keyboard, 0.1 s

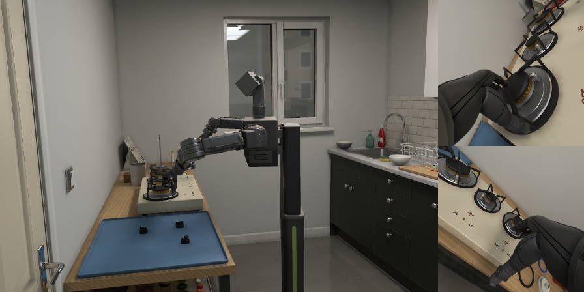R -128 353 2338, 1 100 0, -99 1 -16, 81, tips 13 -11 103, 18 89 104, 3 90 105, -10 91 102, -23 86 87. L -283 476 1929, -21 97 10, 79 22 -57, 51, tips 13 4 105, 13 -83 105, 5 -36 62, -8 -34 55, -18 -33 48. Base. Camera 609, 0 14 99, 100 3 0

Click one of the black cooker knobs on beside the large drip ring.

L> r11
